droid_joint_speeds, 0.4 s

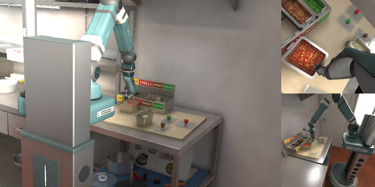R joints -11 34 109 37 99, 530 123 906, -2 60 -80, 3 -80 -60, 0, tips 49 45 119, 20 43 117, 5 40 64. Torso joints 656. Base. Camera -958 -843 1395, 84 48 -25, 51 -86 5

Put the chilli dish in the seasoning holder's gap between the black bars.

[0.00, 0.02, 0.01, -0.02, 0.01, 1.00, 0.000, 0.000, 0.000, 0.000, 0.000, 0.000, 0.000, 0.000, 0.000, 0.000, 0.000, 0.000, 0.000]
